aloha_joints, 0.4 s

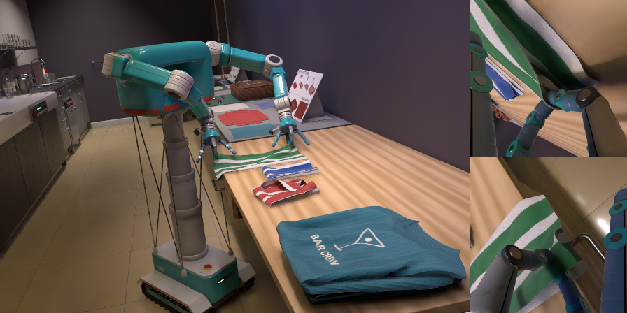R joints 81 1 -115 99 50 -94 -16, 345 -53 842, 58 -34 -74, -59 45 -67, 0, tips 0 -4 119, 83 0 119, 0 4 120, -79 0 121. L joints 52 56 -84 90 56 -17 27, 532 233 841, 50 -45 -74, -62 41 -67, 0, tips 0 8 121, 83 0 119, 0 -2 117, -76 0 122. Torso joints 530. Base. Camera 1644 -1222 1357, -68 67 -29, 72 69 -11
[0.915, 0.984, -1.466, 1.566, 0.973, -0.295, 0.470, 0.00, 0.000, 0.008, 0.121, 0.083, 0.000, 0.119, 0.000, -0.002, 0.117, -0.076, 0.000, 0.122, 1.416, 0.015, -2.001, 1.720, 0.877, -1.643, -0.273, 0.00, 0.000, -0.004, 0.119, 0.083, 0.000, 0.119, 0.000, 0.004, 0.120, -0.079, 0.000, 0.121, 0.530, 0.000, 0.000, 0.000]

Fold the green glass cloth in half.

[0.892, 0.985, -1.457, 1.565, 0.953, -0.288, 0.474, 0.00, 0.000, -0.015, 0.103, 0.085, 0.000, 0.118, 0.000, 0.023, 0.092, -0.075, 0.000, 0.122, 1.400, -0.002, -2.009, 1.702, 0.870, -1.642, -0.269, 0.00, 0.000, 0.016, 0.103, 0.085, 0.000, 0.117, 0.000, -0.027, 0.090, -0.079, 0.000, 0.121, 0.530, 0.000, 0.000, 0.001]
